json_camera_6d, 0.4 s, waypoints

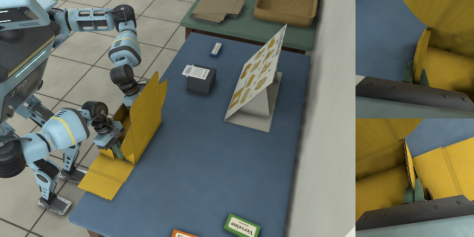R -218 137 1185, 35 78 52, -51 62 -60, 3. L -133 -20 1314, 41 72 56, -36 69 -63, 9. Base. Camera 1755, -1 -68 -73
{"right": {"position": [-0.218, 0.137, 1.185], "rotation": [0.785, 0.056, -0.617, -0.512, 0.620, -0.595], "gripper": 0.003}, "left": {"position": [-0.133, -0.020, 1.314], "rotation": [0.841, -0.060, -0.538, -0.356, 0.687, -0.634], "gripper": 0.009}, "base": [0.000, 0.000, 0.000]}

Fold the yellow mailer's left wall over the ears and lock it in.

{"right": {"position": [-0.217, 0.144, 1.197], "rotation": [0.789, 0.049, -0.612, -0.500, 0.632, -0.593], "gripper": 0.000}, "left": {"position": [-0.131, -0.009, 1.325], "rotation": [0.844, -0.067, -0.532, -0.350, 0.682, -0.642], "gripper": 0.009}, "base": [0.000, 0.000, 0.000]}
